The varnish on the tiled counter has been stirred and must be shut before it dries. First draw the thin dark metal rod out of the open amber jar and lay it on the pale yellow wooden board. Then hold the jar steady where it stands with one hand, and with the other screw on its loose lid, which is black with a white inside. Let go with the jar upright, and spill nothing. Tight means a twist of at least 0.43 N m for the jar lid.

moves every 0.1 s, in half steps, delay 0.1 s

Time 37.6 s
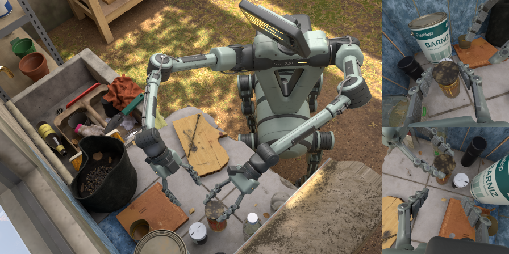C555 R456787382536586465430500428085e436748488 L478792368427547450443499582063e595750442

hold
L500502500
L500508500
L500512500
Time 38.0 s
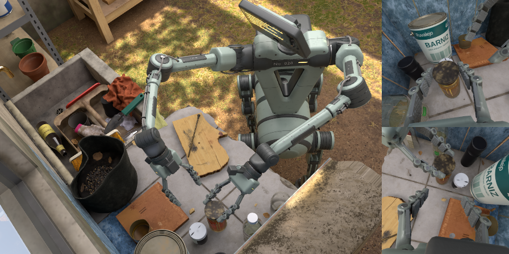C555 R456787382536586465430500428085e436748488 L478792368427547450443500582063e595750442

L503512501
L503510501
L502510499
L500512500
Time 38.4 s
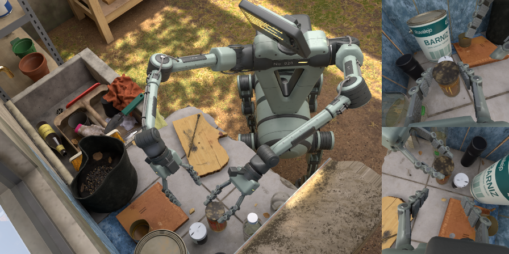C555 R456787382536586465430500428085e436748488 L479795369427547450443500582063e595750442

L498514501
L498512501
L500510500
L500510500
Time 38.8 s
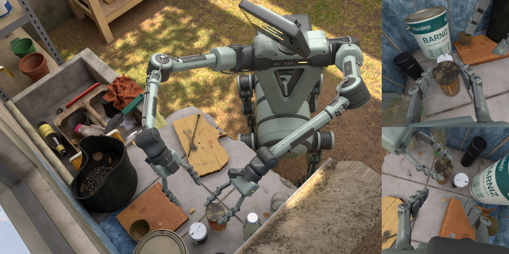C555 R456787382536586465430500428085e436748488 L478797369427547450443500582063e594751442

L500510500
L500502500500500500500
hold
hold
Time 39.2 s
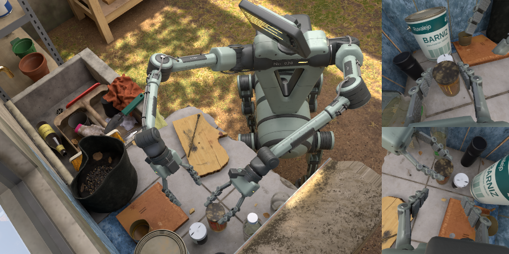C555 R456787382536586465430500428085e436748488 L478797369427546450443499582063e595751442

hold
hold
hold
L500502500499500498516
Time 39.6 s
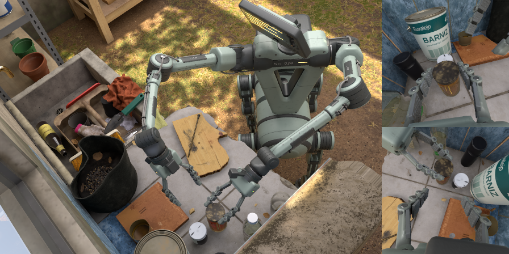C555 R456787382536586465430500428085e436748488 L478797369427546450443499582063e595751442

hold
hold
hold
hold
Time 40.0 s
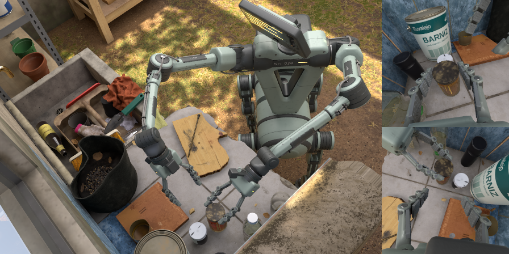C555 R456787382536586465430500428085e436748488 L478798369427546450443500582068e594751442

hold
hold
L500510500
L499526498e497516493
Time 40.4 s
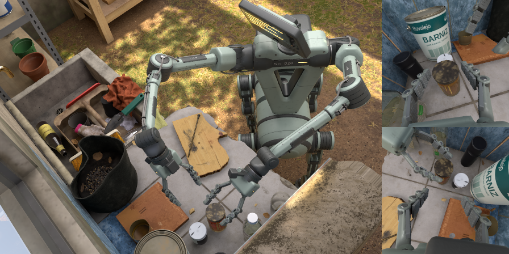C555 R456787382536586465430500428085e436748488 L478798369427546450443500582079e594751442

R515502489500496500500 L497542499501500497500e494522492
R537504474500490500500 L499550498e492522492
R556506462500484500500 L497552499e492524492
R566510455500480500500 L497548499e494526492
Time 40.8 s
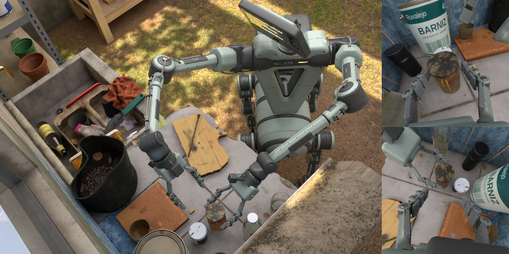C555 R460787380537586466433500426085e439748485 L478806368428548450443501582079e593755441

R562512457500478500500 L497532499500498500500e498520494
R552516463500476500500
R539520475498474501500
R525526483498472501500
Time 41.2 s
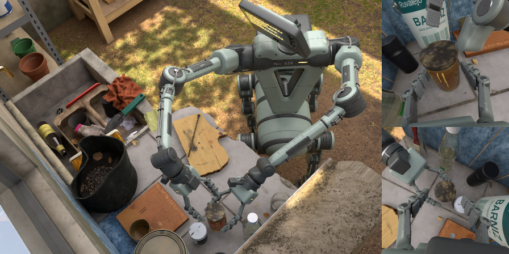C555 R474790370543587475448501414085e448749471 L478813368428548449443500582079e592759440

R513528490499472498500
R504528494499474498500
R499520498500482500500
R500508500500492500500
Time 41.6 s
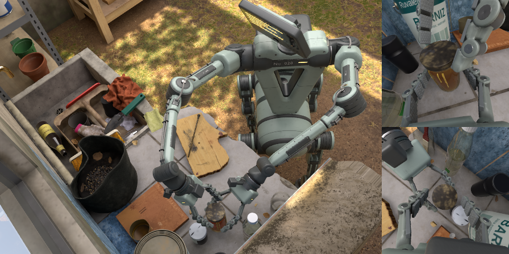C555 R476796368548586484467500406085e454754463 L478813368428548449443501582079e592759440

hold
R500500500498500501465 L500500500500500500471
hold
hold
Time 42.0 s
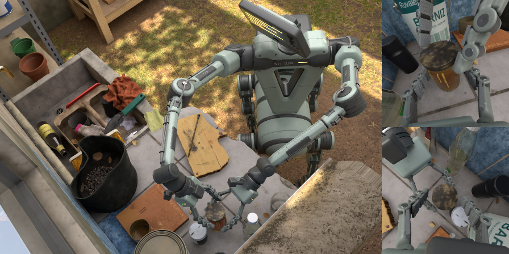C555 R477797368548586484469500405085e455755462 L478813368428548449443501582079e592759440

hold
hold
hold
hold
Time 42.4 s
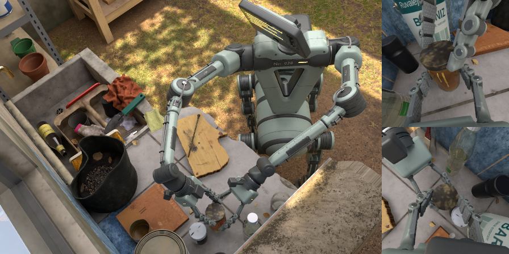C555 R477797368548586484469500405064e455755462 L478813368428548449443501582064e592759440

hold
hold
hold
R500500500500502500500
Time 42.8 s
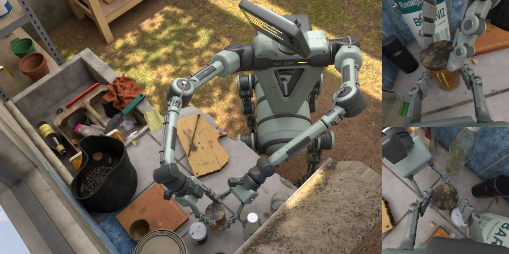C555 R477797368548586484469500405063e455755462 L478813368428548449443501582063e592759440

R500502500500512500500
R500504500502522499500
R499506503502530499500
R501508502502536499500
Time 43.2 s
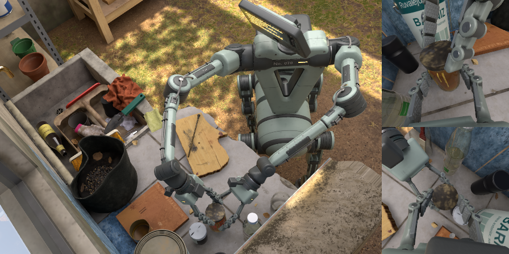C555 R477797368546586479458500409063e452754465 L478813368428548449443501582063e593759440

R501508502502538499500
R500508500502538499500 L500500500
R500508500502538499500
R500508500502540499500
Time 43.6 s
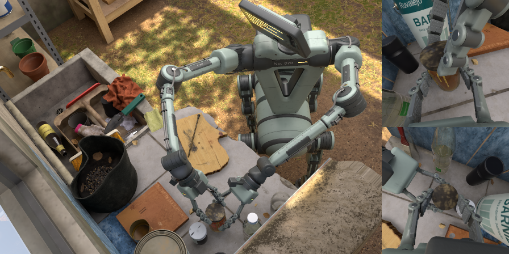C555 R477797369539586467437499423063e446750473 L478813368428547449443501582063e592759440

R500508500502540499500
R502508499504538498500
R502508499504538498500
R502508499502538499500
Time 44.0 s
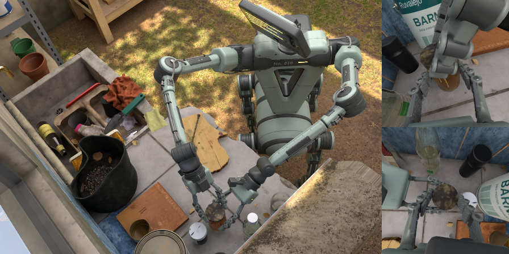C555 R477797369526586456415499448063e445744479 L478813368428548449443501582063e592759440

R502508499502538499500
R502508499503540497500
R502508499503540497500
R502508499502538499500
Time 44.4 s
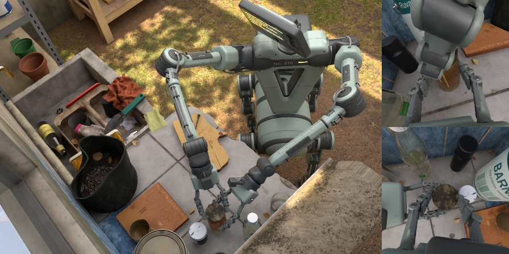C555 R477797369512586451403499475063e448737481 L478813368428548449443501582063e593759440

R502508499501538497500
R502508499503540497500
R502508499503540497500
R504508498503538497500
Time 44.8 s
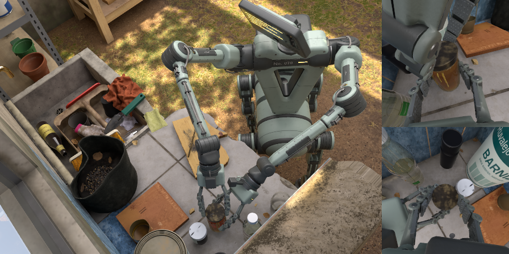C555 R478797369497586449400499504063e456730481 L478813368428548449443501582063e592759440

R504508498503538497500
R502508499501540497500
R502508499500540496500
R502506499500538496500
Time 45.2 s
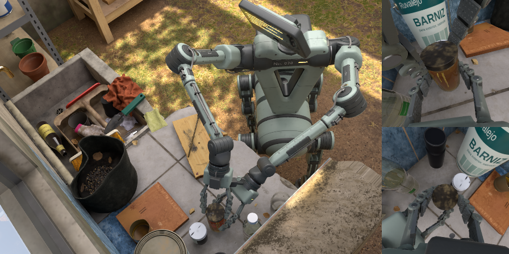C555 R478797369482586452405499533063e459730478 L478813368428547449443501582063e593759440

R502506499500536496500
R501506497500532496500
R501506497500528496500
R501506497500524496500
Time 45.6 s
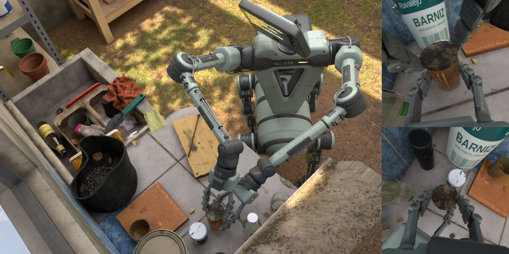C555 R478797369472586458416499554063e459735472 L478813368428547450444501583063e593759439

R499504498500522496500
R499504498500522496500
R499506498498522496500
R500506500499520498500
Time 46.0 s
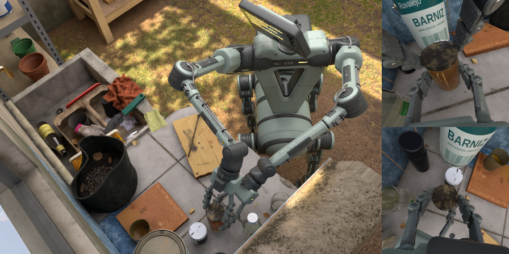C555 R478797369467586462423499563064e459740468 L478813368427547450444501583063e593759439

hold
R502506499
R502506499
hold
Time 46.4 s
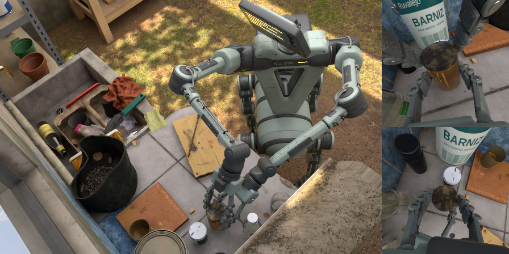C555 R478797369465586463427499568063e459743466 L478813369427547451444501583063e594759439

Re492526490
hold
hold
R500500500500500500500
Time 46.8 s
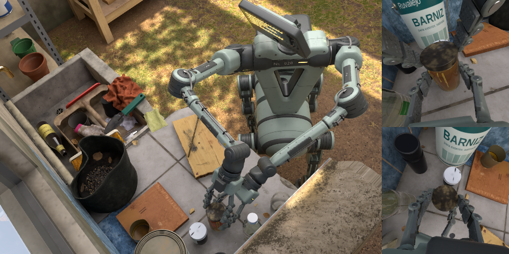C555 R478797369465586463427499568063e457746465 L478813369427547451444501583063e594759439

hold
hold
hold
hold
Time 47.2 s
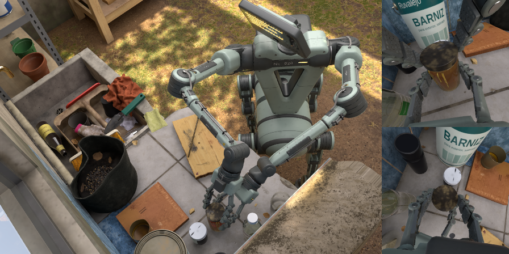C555 R478797369465586463426499568063e457746465 L478813369428547450444501583063e593759439

R500500500500500500500
hold
hold
hold
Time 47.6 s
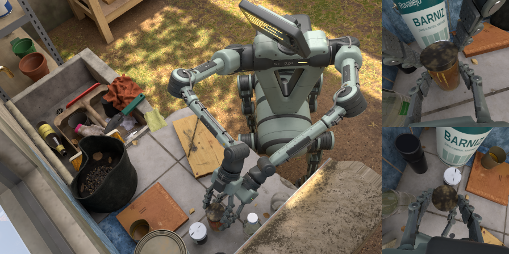C555 R478797369465586463426499567063e457746465 L478813369428547450443501582063e593759440

R501500502500502500522 L499500498502500499516
hold
L501500497500498500500
hold
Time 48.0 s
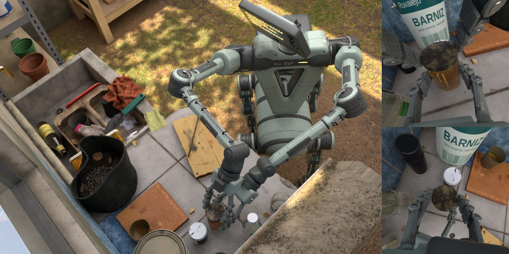C555 R478797369465586463426499568064e457746465 L478813368428548450444501583064e593759439

hold
L500502500
R501496502
R506484508501506497500
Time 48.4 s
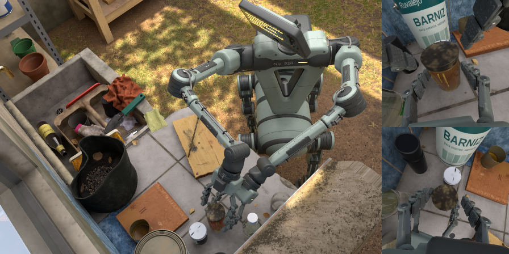C555 R478797369465586463427499568085e457746465 L478813368428548449443501582080e593758440

R508470520 L505498502
R497458534499494498500 L521492513e527490497
R479454543500484500500 L537484526e552482496
R456454551500474500500 L549476536e568476498
